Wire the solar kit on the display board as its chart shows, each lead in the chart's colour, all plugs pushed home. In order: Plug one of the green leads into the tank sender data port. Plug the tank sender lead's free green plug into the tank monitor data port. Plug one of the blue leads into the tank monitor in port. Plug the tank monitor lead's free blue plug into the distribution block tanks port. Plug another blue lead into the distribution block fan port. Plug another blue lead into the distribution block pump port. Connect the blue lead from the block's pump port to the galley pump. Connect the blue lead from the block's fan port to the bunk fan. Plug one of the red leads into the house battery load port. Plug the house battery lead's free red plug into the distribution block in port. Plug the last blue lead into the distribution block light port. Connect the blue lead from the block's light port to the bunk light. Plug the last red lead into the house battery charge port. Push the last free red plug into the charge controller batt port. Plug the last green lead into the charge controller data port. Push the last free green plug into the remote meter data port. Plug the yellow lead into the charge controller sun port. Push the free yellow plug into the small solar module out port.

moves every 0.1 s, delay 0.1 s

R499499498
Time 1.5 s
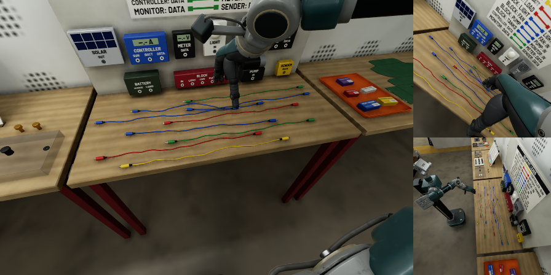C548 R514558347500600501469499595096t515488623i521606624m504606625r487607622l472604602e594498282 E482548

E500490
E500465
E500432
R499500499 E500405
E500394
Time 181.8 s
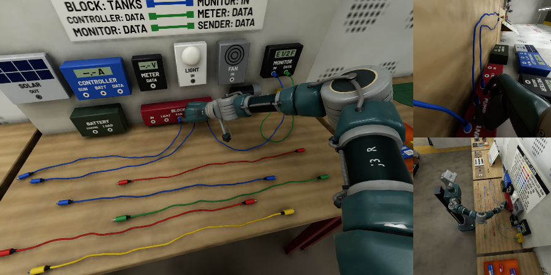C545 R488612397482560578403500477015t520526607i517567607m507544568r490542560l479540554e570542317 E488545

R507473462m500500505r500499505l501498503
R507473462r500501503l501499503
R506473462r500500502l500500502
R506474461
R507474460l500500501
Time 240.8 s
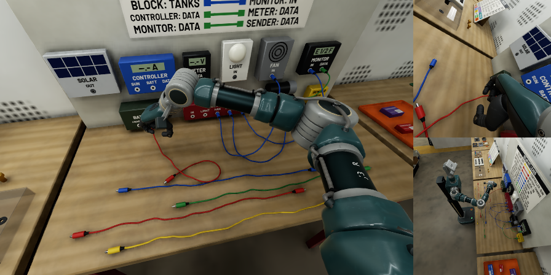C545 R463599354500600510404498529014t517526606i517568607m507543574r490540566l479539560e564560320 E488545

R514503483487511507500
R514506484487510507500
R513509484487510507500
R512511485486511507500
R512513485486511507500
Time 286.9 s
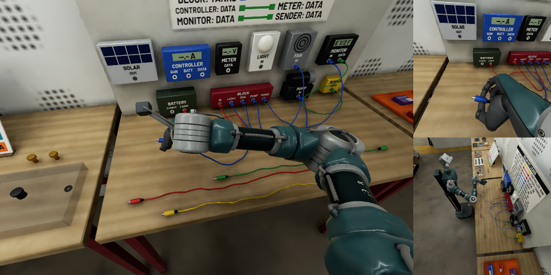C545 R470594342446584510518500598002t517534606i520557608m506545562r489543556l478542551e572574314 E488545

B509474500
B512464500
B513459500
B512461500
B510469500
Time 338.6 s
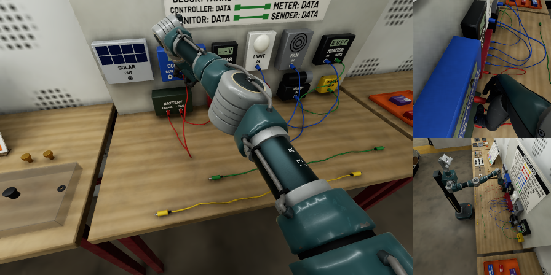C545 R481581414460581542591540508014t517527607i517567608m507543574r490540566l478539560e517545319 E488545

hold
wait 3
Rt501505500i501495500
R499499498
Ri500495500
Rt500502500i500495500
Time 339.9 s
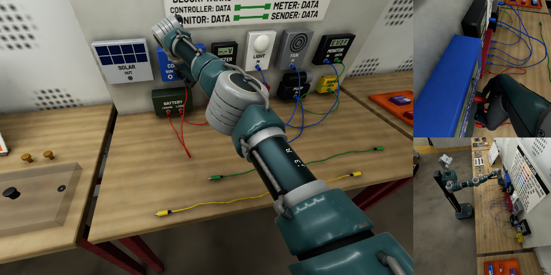C545 R481581414460581542591540508005t518531607i519557608m507543574r490540566l478539560e515545318 E488545

Rt503521488i504485488l501500497
Rt503521488i504483488m500500497r500500497
Rt503522487i504482488m500500497r500500497l500500498
Rm500500497r500500497l500500498
Rm500500497r500500497l500500498
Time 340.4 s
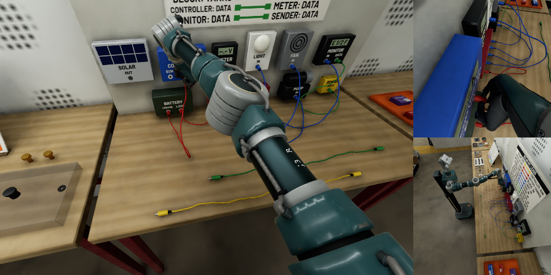C545 R480581414460581542591540508001t518534606i519556607m507544570r490540562l479540556e516545318 E488545

Rm500500497r500500497l501501498
hold
R501500498i504481487m500500497r500501497l500501498
R501499498
R500499499
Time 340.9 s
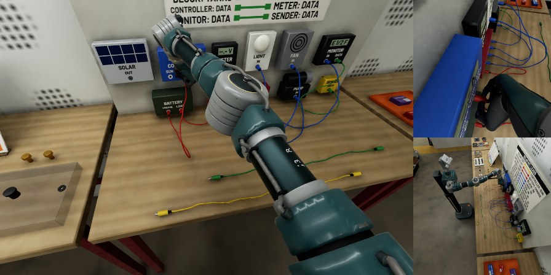C545 R480581414460581542591540508001t518534606i519556607m507544566r490540558l479541553e515545318 E488545

R500499500m500501498r500501499l500501498
hold
hold
Rr499502499
hold
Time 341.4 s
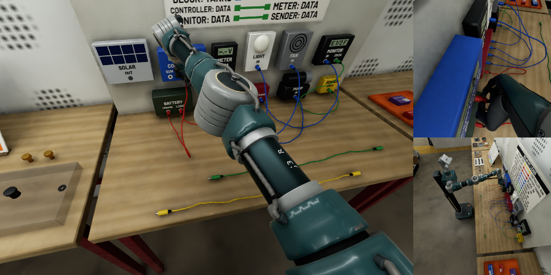C545 R480581415460581542591540508001t517534606i519557607m507545563r490542556l478542551e510543317 E488545

hold
hold
R500498498
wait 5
R499498498
hold
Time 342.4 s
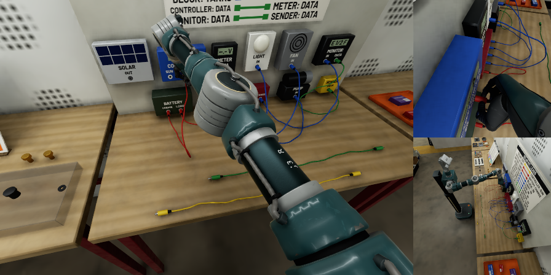C545 R480581415460581542591540508001t516534606i519557607m507545563r490543556l478542551e510543317 E488545

hold
R500498498
hold
hold
hold
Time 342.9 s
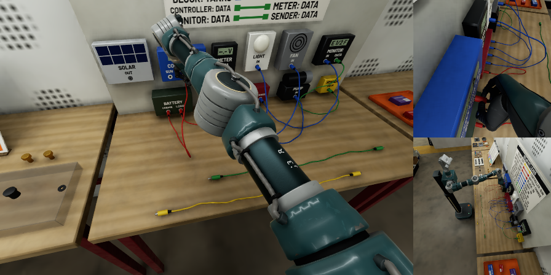C545 R480581415460581542591540508001t517534606i519557607m507545563r490543556l478542551e510543317 E488545

hold
hold
R499498498
hold
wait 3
R499498497t503511494i502490494
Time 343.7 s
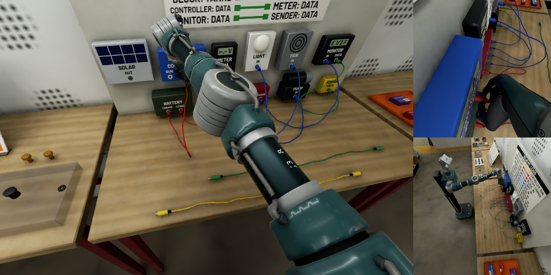C545 R480581415460581542591540508001t517535606i519557607m507545563r490543556l478542551e509543316 E488545

R500498496t499500500i500499500
R500498495t500499500i500501500
R500499495t499498500
Rt500498499i500501499
Rt500497500i500502499
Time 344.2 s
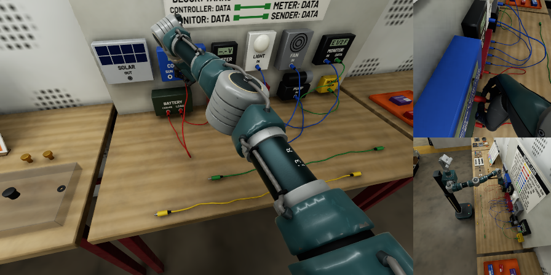C545 R480581414460581543591540508004t517533607i519559608m507545563r490543556l478542551e515544318 E488545

Rt500492500i499509499m500499504r500498504l500499503
Rt500494501i498510500m500498507
Rt500498500i498506501m500498507r500498507l501498506
Rm500500506l500500503
Ri500499500m499501505r500500503l500500503
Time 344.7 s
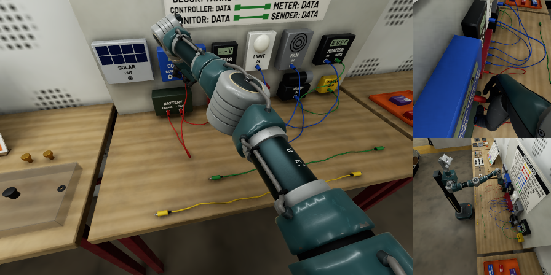C545 R480580414460581542591540508015t517526607i517569608m507542570r490541562l478540556e516545318 E488545

Rr500500502l500500502
R500500498r500500502
R500501498
R500500497r500500501l501500501
hold
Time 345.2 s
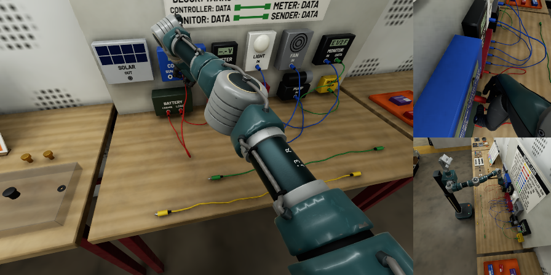C545 R480581414460581542591540508014t517527607i517568608m506543574r490541565l478540558e515544318 E488545

Rl500499501
Rl500499501
hold
Rt501502500i500497500
R500500497t501505500i501495500
R500501497
Ri500495500
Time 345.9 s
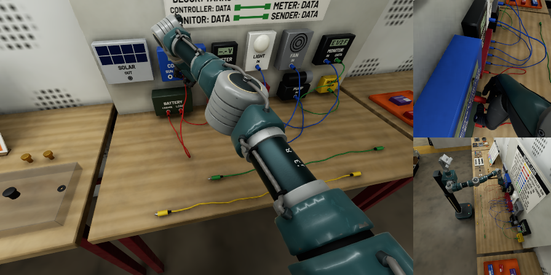C545 R480581414460581542591540508009t518530607i518565608m506543574r490540566l478539560e515545318 E488545

Ri500495500
Rt500496500i501495500
Ri501495500
Ri501495500
Ri500495500
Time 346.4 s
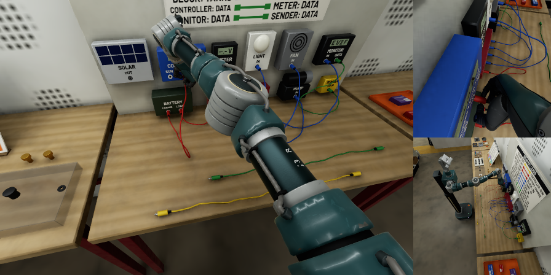C545 R480581414460581542591540508008t518528607i519558608m506543574r490540566l478539560e515545318 E488545

R500499498t500506498i500496497m500500499l501500499
Rt501514495i502490493m500500497r500500497l501500498
R499498498t502520490i504485488l501500497
Rt502519489i503483487m500500497r500500497
R500499498t503520489i504480487m501500497r500500497l501500497
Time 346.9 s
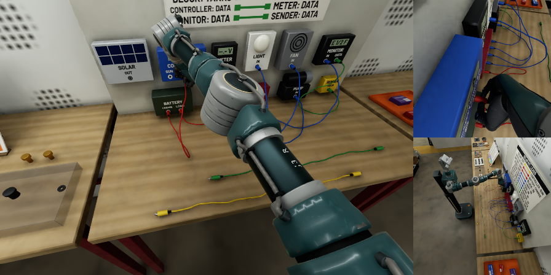C545 R480581415460581542591541508002t517533606i519555607m506543571r490540563l479539557e513544318 E488545

Rm501500497
R500499498i504479486m500500497r500500497l500500498
Rm500500497r500501497l500500498
hold
Rt504519488m500500497r500501498l500501498
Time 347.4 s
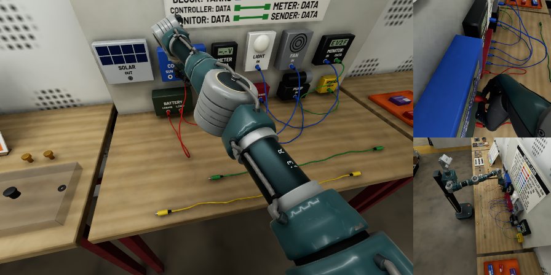C545 R480581415460581542591541508001t517534606i519556608m507544566r490541559l479539553e510543317 E488545

hold
R501499498
Rm500501499r500501499l500501499
R501498499e488497494
R501499499501500500500e481495491
Rt504519487r499501499l500501500e487497494
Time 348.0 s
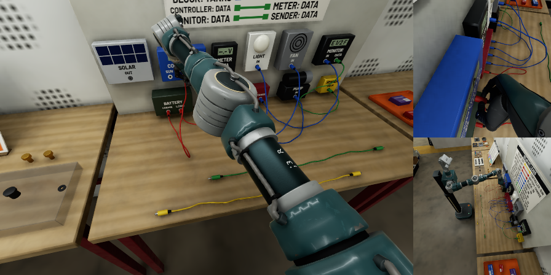C545 R480581415460581542591541508001t517534606i519556608m507544563r490542557l478541551e508542316 E488545

R501499498
hold
hold
hold
R501498499e515504508
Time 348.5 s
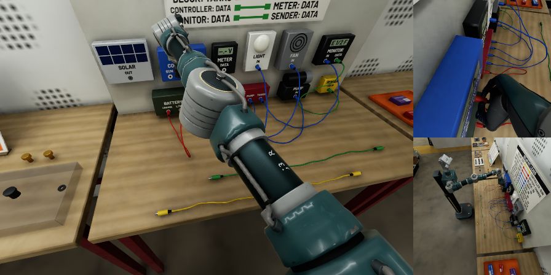C545 R480581415460581543591540508001t517534606i519556608m507544563r489543556l478542551e503541313 E488545

R502498499e521506511
Re507502504
Re490498495
hold
hold
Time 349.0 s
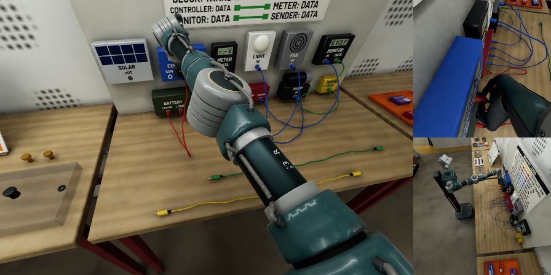C545 R480581415460581543591541509001t516534607i519556608m507544563r489543556l478542551e505542315 E488545

hold
hold
Re513503506
Re517504508
hold
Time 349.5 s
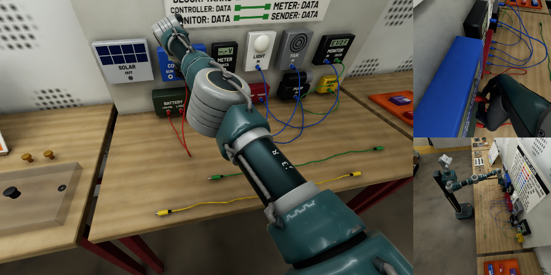C545 R480580415460581543591540508001t517534607i519556608m507544563r489543556l478542551e507542315 E488545

hold
hold
hold
Re510504504
R502499495 B503500500
R503499493e528506509 B506500500
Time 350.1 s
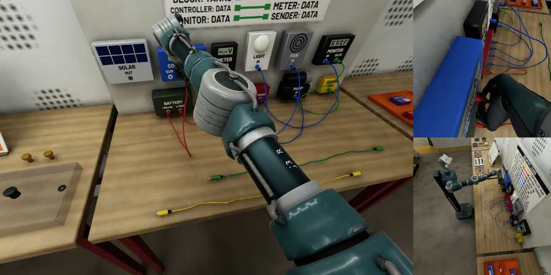C545 R480581415460581543591540509001t517534607i519556608m507544563r489543556l478542551e511543317 E488545

R504499490e526505509 B508500500
R504498488 B509500500
R504499487 B511500500
R504499486 B512500500
R504499487 B512500500
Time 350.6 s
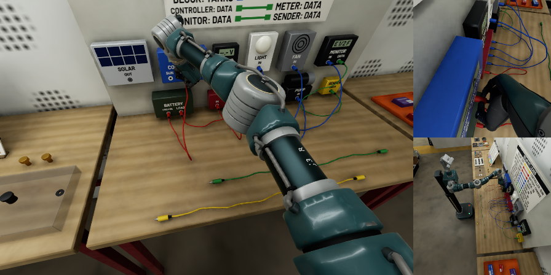C545 R481580411460581543591540509001t517534607i519556608m507544563r489543556l478542551e525547321 E488545

R503499488 B510500500
R503499489 B509500500
R503499492 B507500500
R502498494
hold
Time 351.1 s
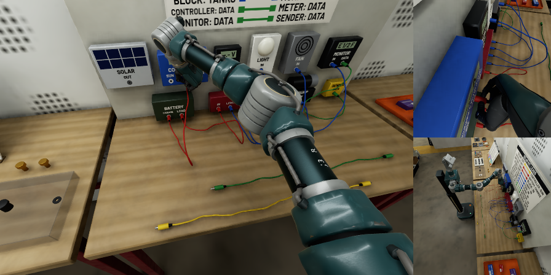C545 R482580406460581543591540509001t517534607i519556608m507544563r489543556l478542551e533549323 E488545

hold
R499499498
R499499500
R498499502
R498499503
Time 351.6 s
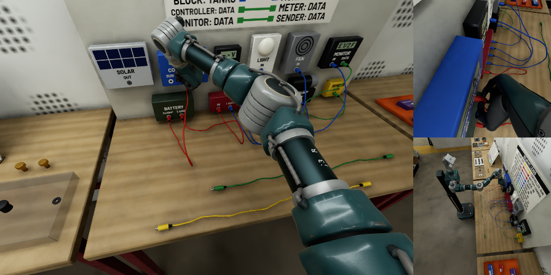C545 R482581405460581543591540509001t517534607i519556608m507544563r489543556l478542551e533549322 E488545

R499499504
R498500505
R498500505
R498500506
R498500507t506519487i505480485
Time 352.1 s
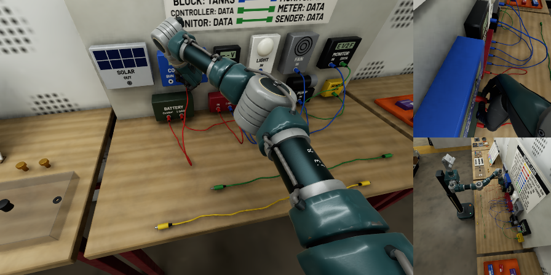C545 R482581407460581543591541508001t516534606i519556608m507544563r489543556l478542551e530549323 E488545

R498500506t505519487i505479484
hold
R498501501
hold
R498501501
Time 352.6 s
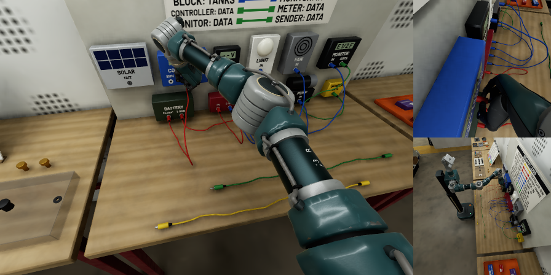C545 R482580408460581543591540508001t515535606i518557608m507544563r489543556l478542551e529549323 E488545

R498501501
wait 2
R498501500t502510495i502488494
R498501498t499500500i500499500
R498501497t500499500i499500500
R498502497500499500500t500498500i499501500
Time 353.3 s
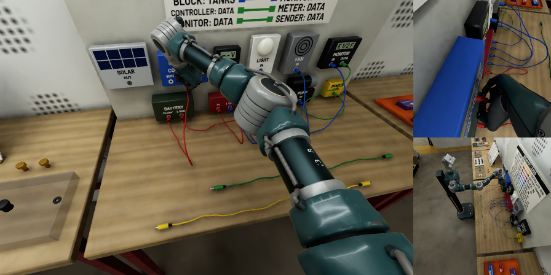C545 R482580407460581543591541508001t515535606i519557609m507544563r489543556l478542551e530549323 E488545

Rt500497500i500501499
R500499495t500497500i500502499
R509491491t500492500i499509499m500499504r500499502l501498502
R519485486t502494500i499510499m500500506r500498506l500499502
R533484484t502497500i499506500m500500506r500500505l501498505
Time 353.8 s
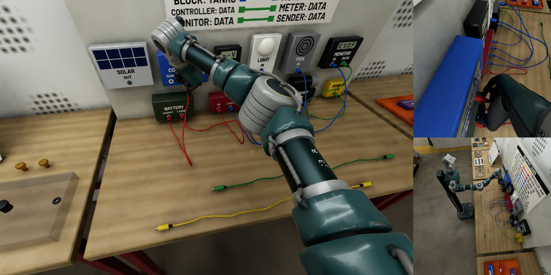C545 R483580405460581543591540509009t515529606i518562608m507544564r489542557l478541552e535549322 E488545

R543488483499499499500i500501500m500500506r500500503l500500504
R548493484498496496500m500499505r500500502l500500502
R547497486496491492500r500500502l500500502
R545499488495488489500r500500502
R544501488495487488500r500500502e534494492
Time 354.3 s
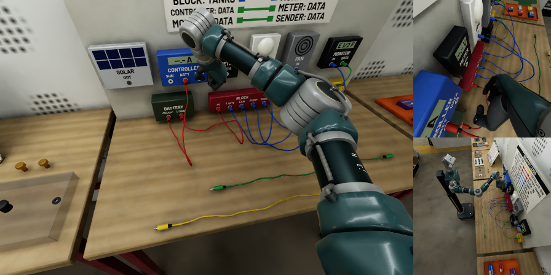C545 R502574398461583541592537512015t517526606i517568608m507543573r490541562l478540556e558550321 E488545

R544502488495487487500l501500501e535493489
R545502487495487487500l501500501
R545503487495487488500r500499501
R545504487494487488500l500500501
R544505487494486488500
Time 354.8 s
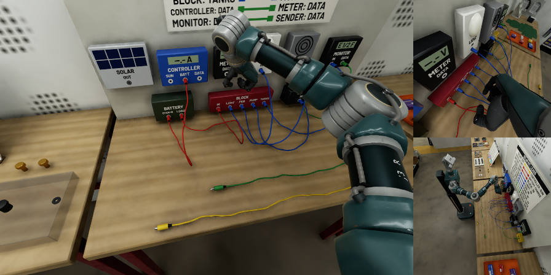C545 R530576390475594523592517534015t517526606i517568608m507543574r490541565l479540559e577548315 E488545

R544504487495486488500r500500501
R544505487495487488500e531499480
R544506487495487487500e529497479
R543507487495487487500
R544507487495487488500
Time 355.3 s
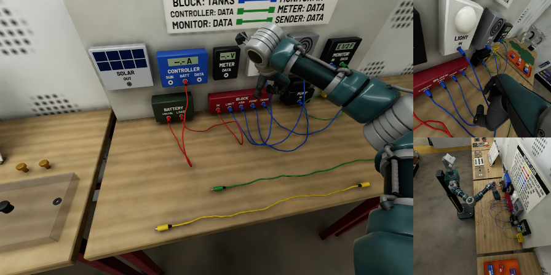C545 R555580384493599509583501556015t517526606i517568608m507543574r490541566l478540559e593549305 E488545

R544506488495487488500
R544508487495487488500
R543508487496487488500
R543508487496487488500
R543508486495487488500
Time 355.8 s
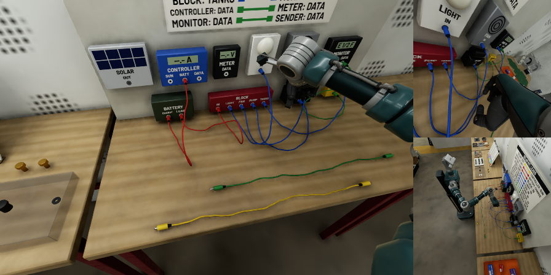C545 R579584377514599501566490574015t517526606i517568608m507543574r490541566l478540559e607550292 E488545

R544509486495487488500
R544509487495486488500
R543509487495486488500
R543509486496487488500
R543511486496487488500
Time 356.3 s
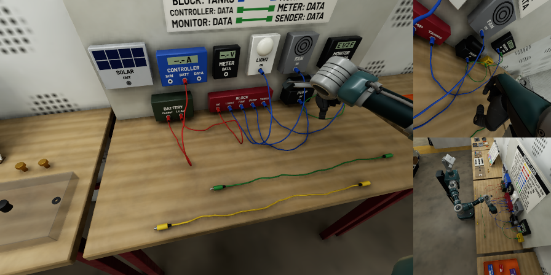C545 R604589371536593498542486589015t517526606i517568608m507543574r490541566l478540559e617552277 E488545

R543511486495487488500
R543511486495487488500
R543512486496487488500
R543513485496487488500
R543513485495486488500
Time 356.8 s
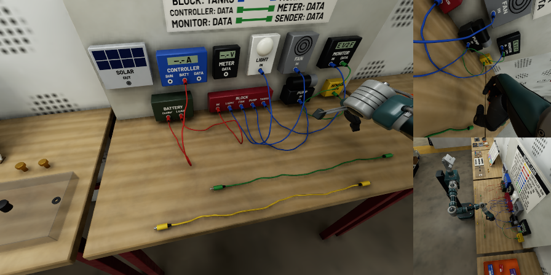C545 R626594365554584500519487597015t517526606i517568608m507543574r490541566l478540559e623552261 E488545

R543514486495486488500
R543516486496487488500
R542517485496487488500
R541520485496488490500
R539523486497490492500
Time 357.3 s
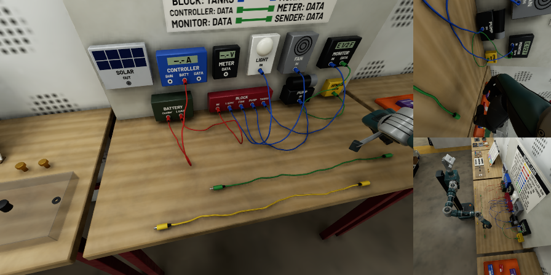C545 R650602358571570509492495600015t517526606i517568608m507543574r490541566l478540559e625551248 E488545

R530524489498494495500
R519523493500498498500
R508514497
hold
R499499499
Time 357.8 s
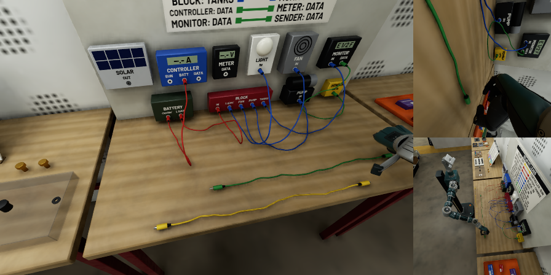C545 R666614353576563515480500598015t517526606i517568608m507543574r490541566l478540559e625550247 E488545

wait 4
R499499500
hold
hold
hold
R503503498
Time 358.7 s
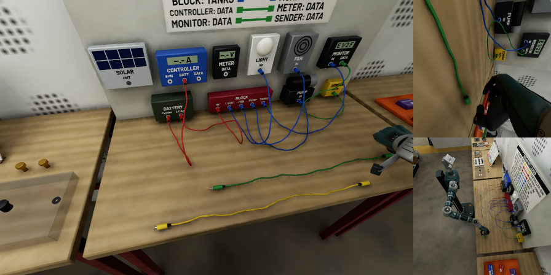C545 R667614354576563515480500598015t517526606i517568608m507543574r490541566l478540559e625550247 E488545

R507508498
R507515498500501500500
R504519499
R502518499
R500514499
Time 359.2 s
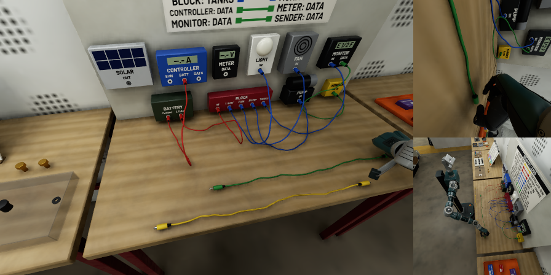C545 R670620353576563514481501598015t517526606i517568608m507543574r490541566l478540559e625551250 E488545

R499509499
R499505499
R499502498
R499501498
hold
